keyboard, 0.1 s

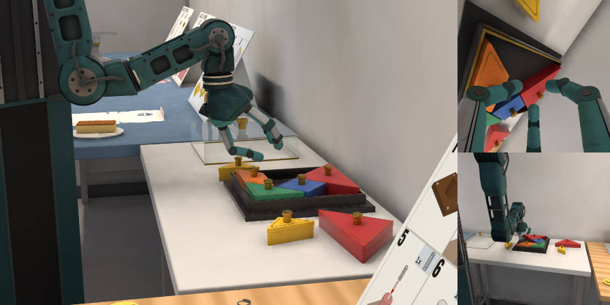R 72 342 1486, 66 75 10, 74 -66 12, 40, tips 0 -28 152, 25 14 152, -25 14 153. Base. Camera 439, 0 23 97, 100 2 0

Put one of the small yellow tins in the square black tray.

> a4 w7 i5 e4 j2
